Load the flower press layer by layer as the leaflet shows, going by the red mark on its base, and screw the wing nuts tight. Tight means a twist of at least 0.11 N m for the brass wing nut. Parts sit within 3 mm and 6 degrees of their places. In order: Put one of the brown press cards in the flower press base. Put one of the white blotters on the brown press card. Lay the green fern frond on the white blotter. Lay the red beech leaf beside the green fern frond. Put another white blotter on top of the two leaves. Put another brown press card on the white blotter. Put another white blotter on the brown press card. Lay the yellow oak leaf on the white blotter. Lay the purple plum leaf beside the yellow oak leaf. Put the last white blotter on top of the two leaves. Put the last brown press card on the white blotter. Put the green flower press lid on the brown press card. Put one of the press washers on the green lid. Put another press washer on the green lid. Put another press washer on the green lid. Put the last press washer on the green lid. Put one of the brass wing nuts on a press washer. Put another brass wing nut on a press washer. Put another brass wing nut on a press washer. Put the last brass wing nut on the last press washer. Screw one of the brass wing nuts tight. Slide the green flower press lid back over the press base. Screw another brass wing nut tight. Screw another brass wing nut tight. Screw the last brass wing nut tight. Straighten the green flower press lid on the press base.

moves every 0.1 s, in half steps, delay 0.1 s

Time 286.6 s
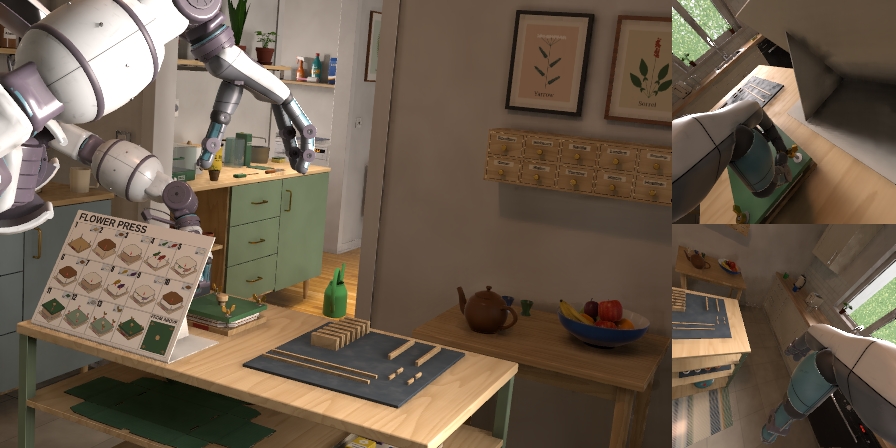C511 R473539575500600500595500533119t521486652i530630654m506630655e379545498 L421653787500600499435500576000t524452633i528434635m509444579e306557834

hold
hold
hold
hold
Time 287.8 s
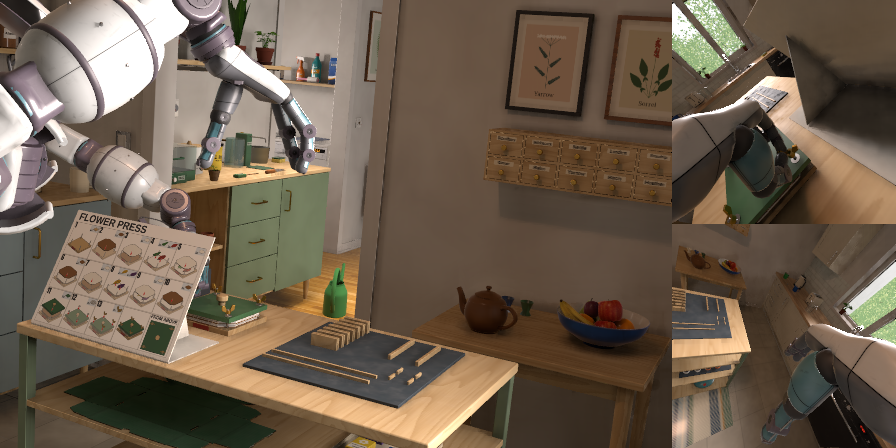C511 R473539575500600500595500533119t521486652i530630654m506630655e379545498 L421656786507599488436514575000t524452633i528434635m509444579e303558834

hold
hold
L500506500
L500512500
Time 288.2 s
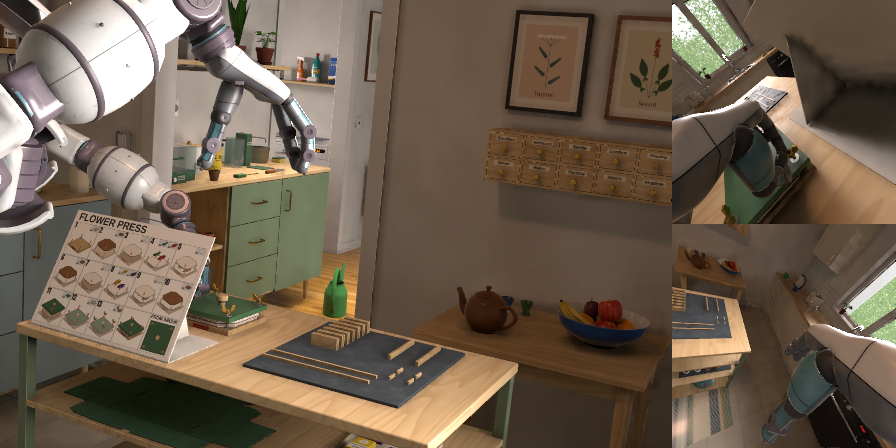C511 R472539575501600500595500533119t521486652i530630654m506630655e379545498 L421656786507599488436514575000t524452633i528434635m509444579e304558834

hold
hold
hold
L500500500
Lt502496498i501504498m500500499
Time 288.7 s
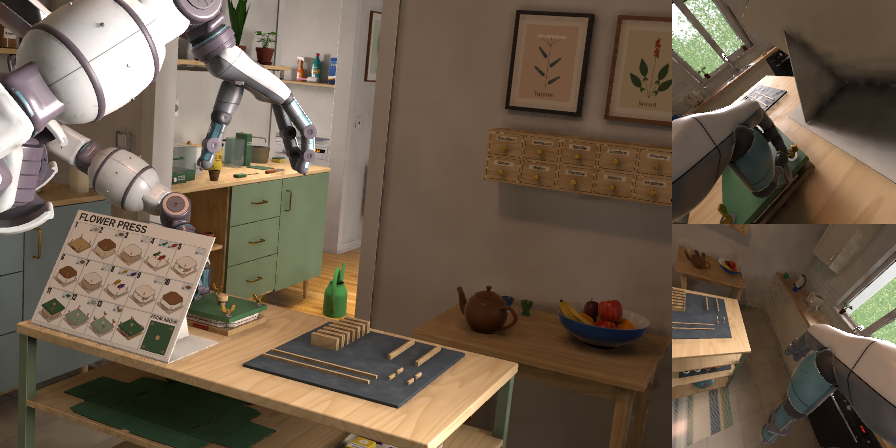C511 R473539575500600500595500533119t521486652i530630654m506630655e379545498 L421657786507599488436514575000t524453633i528433635m509444579e304559834

Lt500499499i500502499m500500499
Lt500501500i500499500m500500501
Lm500500501
Lt500501500i500499500
Lt500501500i500499500
Lt500503500i499497500
Lt500507500i499491499m500501504
Lt500508500i499490499m500500507
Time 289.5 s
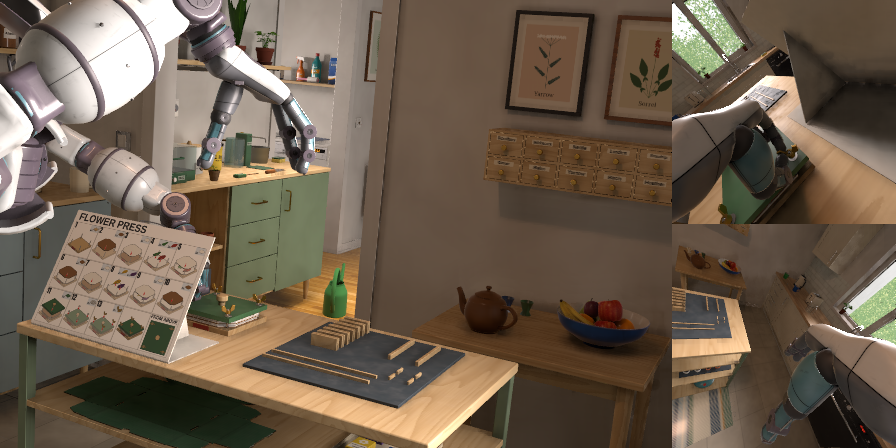C511 R473539575500600500595500533119t521486652i530630654m506630655e379545498 L421657786507599488436514575002t524458633i527427635m509445582e304559834

Lt500505500i499493500m500500507
Lm500500507
Lm500501506
L500496500m500501505
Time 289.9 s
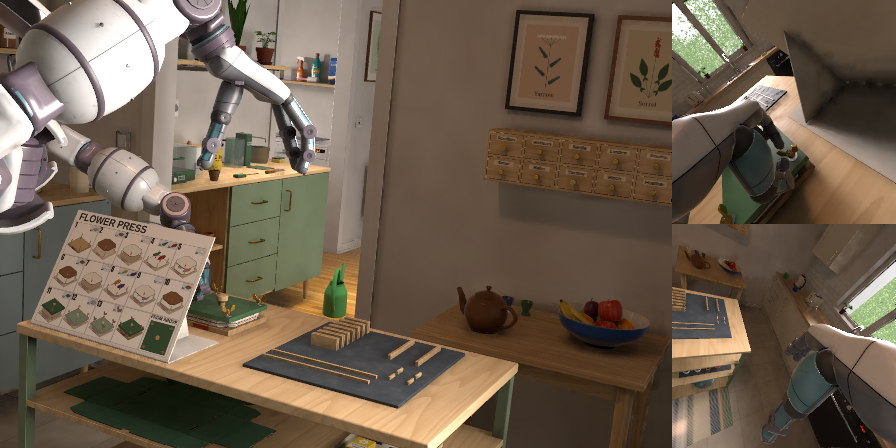C511 R473539575500600500595500533119t521486652i530630654m506630655e379545498 L421657786507599488436514575008t524462633i526422635m509446590e304559834

L500474500
L500456500m500500502
L500466500
hold
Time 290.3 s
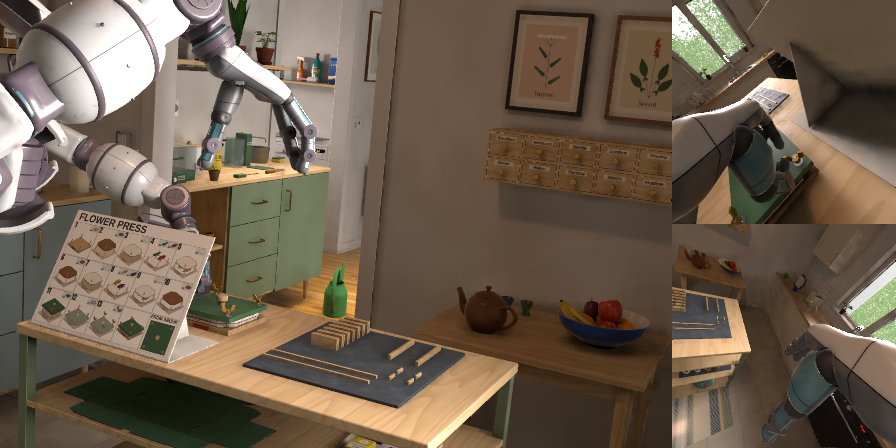C511 R472539575501600500595500533119t521486652i530630654m506630655e379544498 L421651786507599488436514575008t524462633i526422635m509446593e301558833

L500500500
hold
hold
Lt501503505i499495507
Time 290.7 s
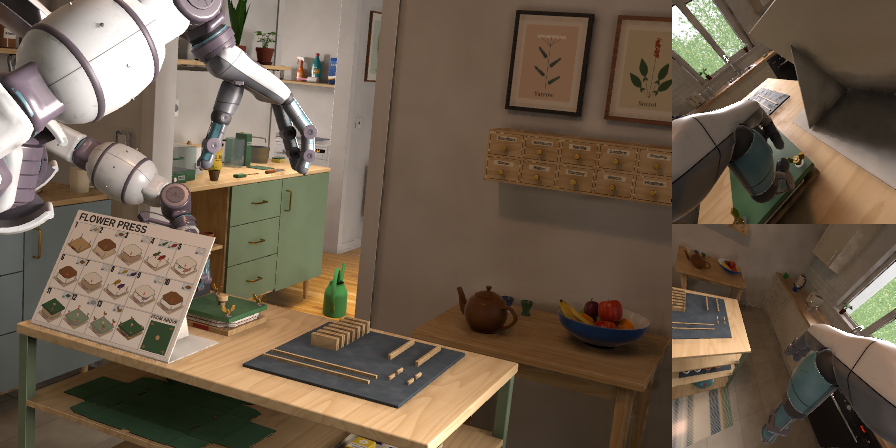C511 R473539575500600500595500533119t521486652i530630654m506630655e379545498 L421651786507599488436514575008t524462633i526422635m509446593e301558833

Lt501514515i496479517
Lt500534520i496461518
Lt497545514i497460510
Lt499533506i499470500
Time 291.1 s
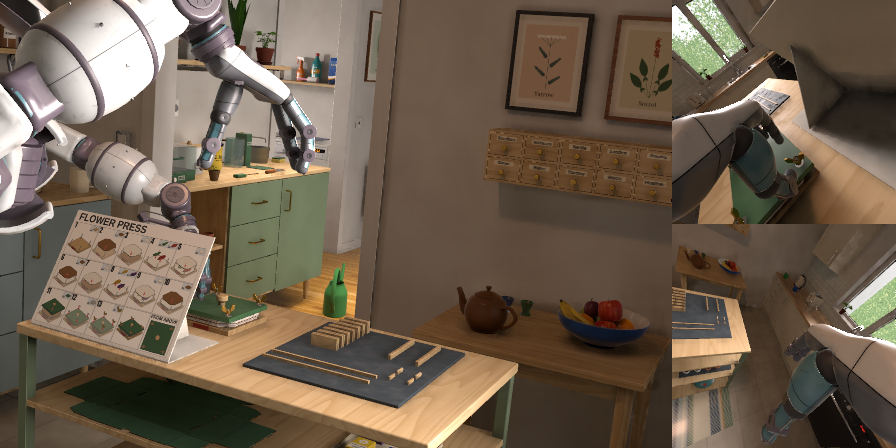C511 R473539575500600500595500533119t521486652i530630654m506630655e379545498 L421651786507599488436514575067t523500654i521380655m509446593e301558833

Lt498520499i500486498
Lt499508499i500494499
Lt498505499
Lt499503499
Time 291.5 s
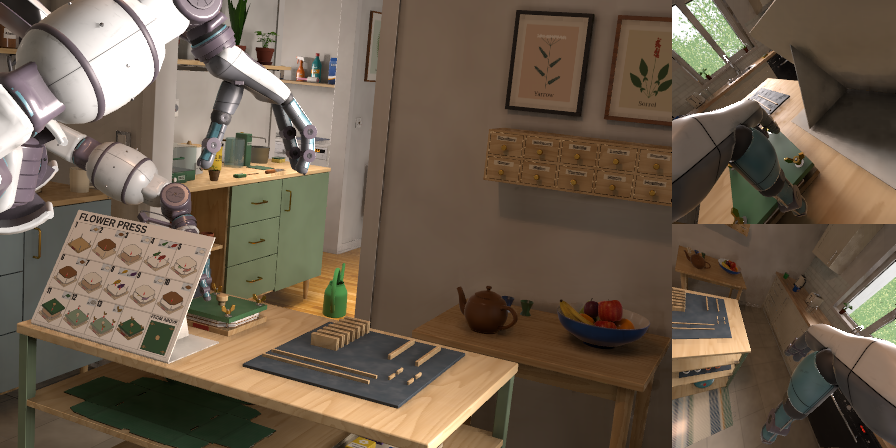C511 R473539575500600500595500533119t521486652i530630654m506630655e379545498 L421651786507599488436514575084t522513652i521370653m509446593e301558833

L500496500t500494501i500502501
L500476500t500489502i500505502
L500460500t500486502i500508502
L496466499502498501500t500489500i500510501
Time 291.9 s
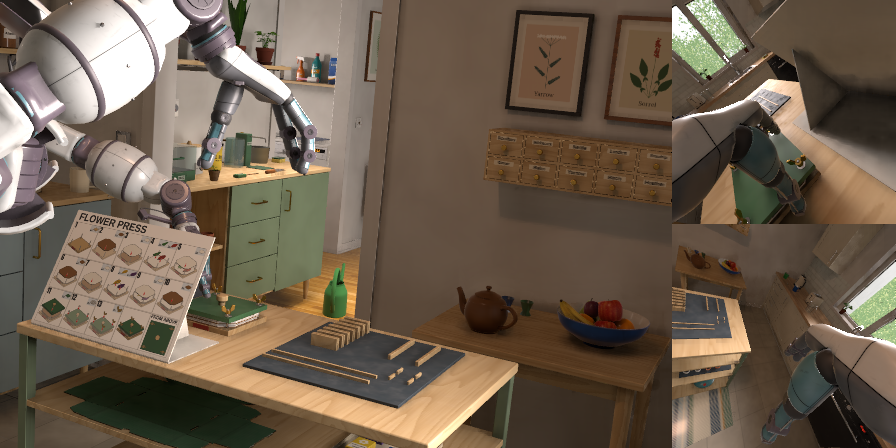C511 R473539575500600500595500533119t521486652i530630654m506630655e379545498 L421646786507599488436514575073t521505653i521376655m509446593e299558833

L492482498503498503500i500509500
L492490498503498503500t500498498i500508499
L492492498503496503500t500499498i500507499
L492492498t500496500i500509500
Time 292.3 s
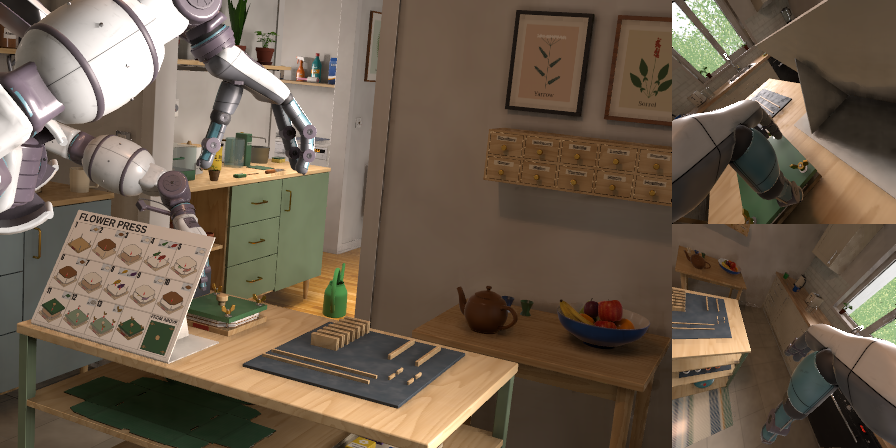C511 R473539575500600500595500533119t521486652i530630654m506630655e379545498 L419643786506599490434511574060t521498653i522388655m509446593e297558832

L493490496504498501500t500492500i500510500
L493492496504498501500t500489500i500511500
L492492498503498503500t500489500i500511500
L492492498503498503500t500489500i500511500
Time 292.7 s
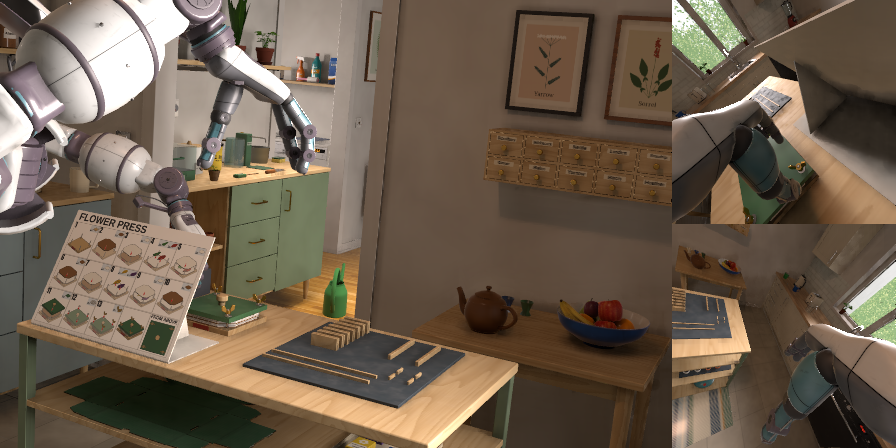C511 R472539575500600500595500533119t521486652i530630654m506630655e379545498 L417641785504600493432508573041t521485653i522402655m509446593e295559832

L492492498504498501500t500490500i501511500
L490492497504498501500t500490500i500505500
L490494497503496503500t500491500i501505500
L493500496t500500499i500503500
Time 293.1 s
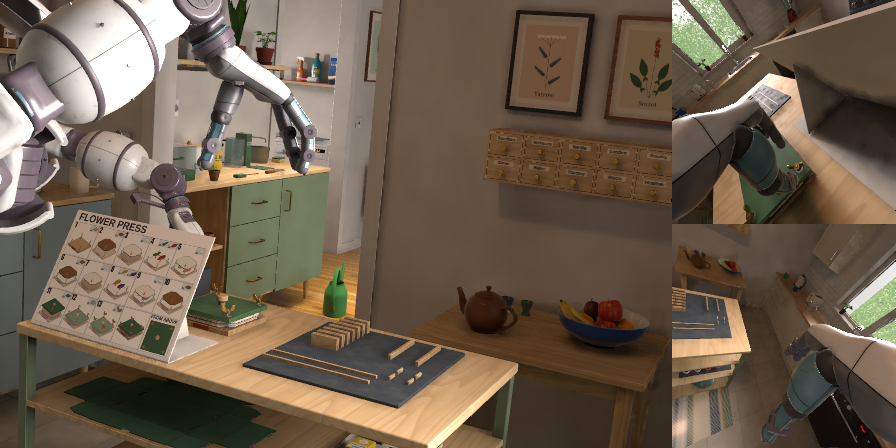C511 R473539575500600500595500533119t521486652i530630654m506630655e379545498 L416640784503600496431505572027t521475653i522410655m509446593e293559831

L495506496503498503500t501493499i502513498m500500497
L496510499503498503500t500499500i500502500m499500500
L498510499t500497500
L500510500504498501500i499498500m500500501
